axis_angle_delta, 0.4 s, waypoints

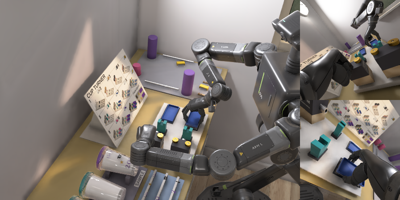R 318 -156 850, -2 -2 -100, 92 -40 -1, 52, tips 15 12 124, 24 80 125, 6 80 125, -10 43 56, -22 42 51. L 536 36 917, -16 -52 -84, 18 82 -55, 0, tips 21 -44 80, 17 -51 125, 6 -43 75, -10 -40 67, -22 -39 60. Base. Camera 669 1136 2029, -8 -77 -63, -100 6 6

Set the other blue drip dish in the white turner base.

right position: 0.1 -0.2 -0.4; rotation: -0.42 -0.91 0.00 1.8; gripper: 3.7; thumb: 0.2 3.0 -0.6; index: -0.1 -1.4 -0.2; middle: 0.0 -1.5 -0.3; ring: 0.0 0.0 0.0; little: 0.1 0.0 0.0
left position: -0.2 -0.1 -1.5; rotation: 0.97 0.22 0.08 1.1; thumb: 0.0 0.0 0.0; index: -0.1 0.0 -0.1; middle: 0.0 0.0 0.1; ring: 0.0 0.0 0.1; little: 0.0 0.0 0.1
base: 0.0 0.0 0.0
